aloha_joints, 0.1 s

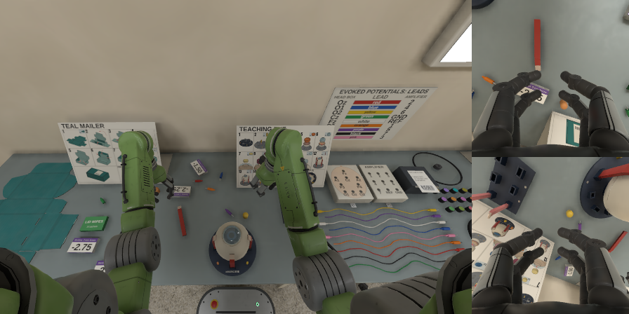R joints -12 -28 86 61 123 149 5, 467 -102 192, 9 8 -99, -60 80 1, 23, tips 19 -19 147, 18 20 147, -18 20 147, -18 -19 146. L joints 14 -10 72 45 110 161 25, 468 293 126, -17 -6 -98, -35 94 0, 30, tips 18 23 147, 18 -23 147, -18 -23 147, -18 23 147. Torso joints 804. Base. Head 0 50. Camera 112 1 787, 64 0 -77, 0 -100 0
[0.252, -0.168, 1.256, 0.784, 1.921, 2.802, 0.441, 0.24, 0.018, 0.023, 0.147, 0.018, -0.023, 0.147, -0.018, -0.023, 0.147, -0.018, 0.023, 0.147, -0.205, -0.481, 1.501, 1.064, 2.138, 2.601, 0.093, 0.18, 0.019, -0.019, 0.147, 0.018, 0.020, 0.147, -0.018, 0.020, 0.147, -0.018, -0.019, 0.146, 0.804, 0.000, 0.000, 0.000, 0.001, 0.873]

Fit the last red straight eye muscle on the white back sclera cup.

[0.245, -0.166, 1.253, 0.780, 1.918, 2.804, 0.445, 0.24, 0.018, 0.023, 0.147, 0.018, -0.023, 0.147, -0.018, -0.023, 0.147, -0.018, 0.023, 0.147, -0.205, -0.476, 1.498, 1.061, 2.140, 2.600, 0.094, 0.18, 0.019, -0.019, 0.147, 0.018, 0.019, 0.147, -0.018, 0.019, 0.146, -0.018, -0.020, 0.146, 0.804, 0.000, 0.000, 0.000, -0.002, 0.873]
